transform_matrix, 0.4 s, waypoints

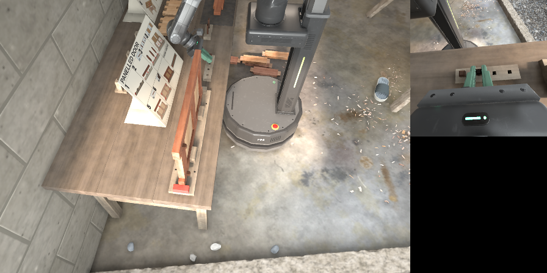R 343 237 831, -71 2 -71, 3 100 0, 13. Base. Camera 221 1365 1849, 8 -55 -83, -99 -11 -2
matrix: -0.706 0.027 -0.707 0.343 0.018 1.000 0.020 0.237 0.708 0.001 -0.707 0.831; gripper: 0.013
base: 0.000 0.000 0.000

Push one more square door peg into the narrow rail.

matrix: -0.707 0.027 -0.707 0.343 0.018 1.000 0.021 0.237 0.707 0.002 -0.707 0.862; gripper: 0.000
